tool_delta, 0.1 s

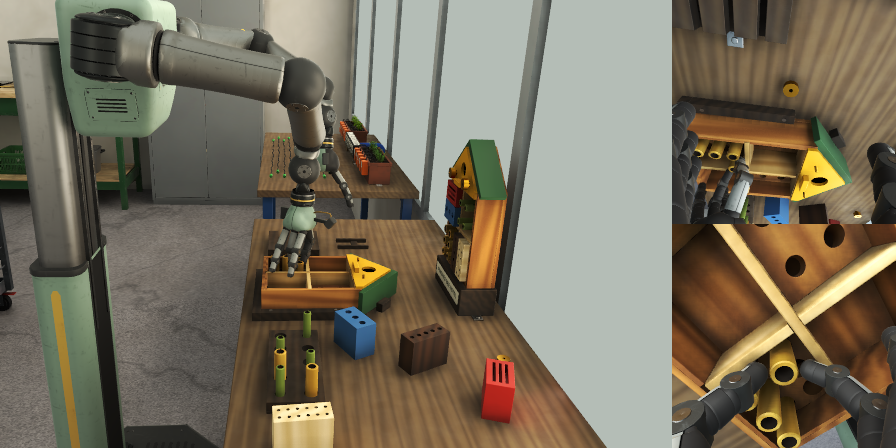R -71 572 1332, -3 100 -7, -45 -8 -89, 24, tips 0 -22 145, 23 79 145, 0 20 146, -23 87 141. L -17 478 1531, 4 95 -30, 99 0 15, 126, tips 0 75 145, 23 -74 147, 0 -74 147, -23 -74 147. Base. Camera 659, 1 33 94, 100 -4 0

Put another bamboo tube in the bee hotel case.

R504509477500500509503t500499500i500513492m500501500r500509494 L500500500500500500500t500500500i500501500m500500500r500500500 B500500500
